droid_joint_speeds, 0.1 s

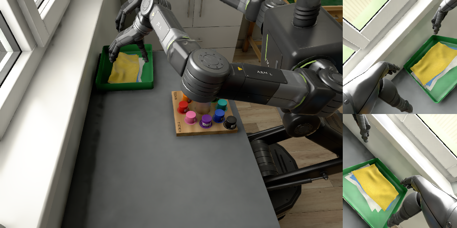R joints 105 57 -77 86 83 -69 13, 627 -316 166, 0 0 -100, 95 30 1, 96, tips 15 -12 123, 21 105 124, 4 106 126, -12 106 122, -28 101 104. L joints 115 7 -88 76 69 -78 63, 612 -72 181, 1 0 -100, -98 17 -1, 96, tips 15 12 123, 21 -106 124, 4 -106 126, -13 -107 121, -28 -103 103. Torso joints 152. Base. Camera 476 671 687, -1 -67 -74, -100 1 0

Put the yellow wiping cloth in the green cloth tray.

[0.14, 0.24, 0.04, 0.52, -0.06, -0.21, 0.43, 0.00, 0.000, 0.000, 0.000, 0.000, 0.000, 0.000, 0.000, 0.000, 0.000, 0.000, 0.000, 0.000, 0.000, 0.000, 0.000, 0.08, 0.55, 0.02, 0.65, 0.07, -0.14, 0.17, 0.00, 0.000, 0.000, 0.000, 0.000, 0.000, 0.000, 0.000, 0.000, 0.000, 0.000, 0.000, 0.000, 0.000, 0.000, 0.000, -0.001, 0.000, 0.000, 0.00]
